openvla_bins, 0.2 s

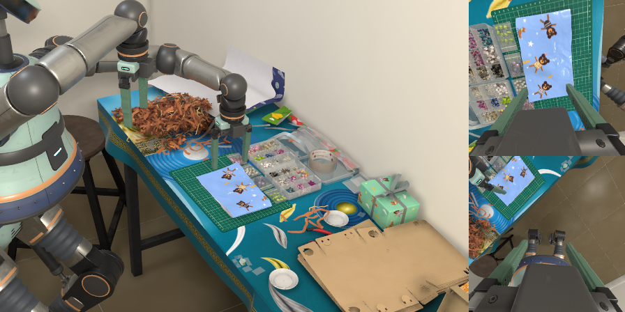R -222 -99 1452, -4 83 56, -27 53 -81, 80. L -13 13 1753, -5 83 56, -89 21 -39, 80. Camera 1808, 4 -83 -56

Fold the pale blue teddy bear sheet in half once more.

128 128 128 128 128 128 255 128 130 129 128 128 128 255
